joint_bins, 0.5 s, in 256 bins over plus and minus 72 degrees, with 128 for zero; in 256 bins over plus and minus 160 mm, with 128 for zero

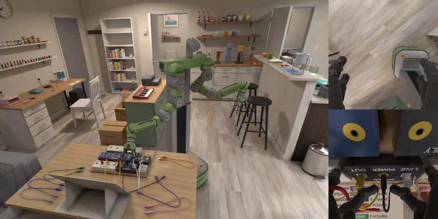R joints 91 3 39 53 50 -79 -115, 180 -768 848, 41 -46 -79, 74 68 -1, 126, tips 18 -82 142, 18 82 143, -18 20 143, -18 -18 144. L joints 34 -39 95 62 75 -165 131, 362 384 991, 0 0 -100, 0 -100 0, 126, tips 18 74 147, 18 -74 147, -18 -74 147, -18 74 147. Torso joints 738. Base. Camera 1202 -1173 1775, -73 54 -43, 61 79 -4

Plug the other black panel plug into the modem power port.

135 110 148 144 138 104 139 255 128 127 128 128 128 128 128 127 130 128 128 129 128 128 128 128 128 128 128 255 128 128 128 128 128 128 128 128 128 128 128 128 128 128 128 128
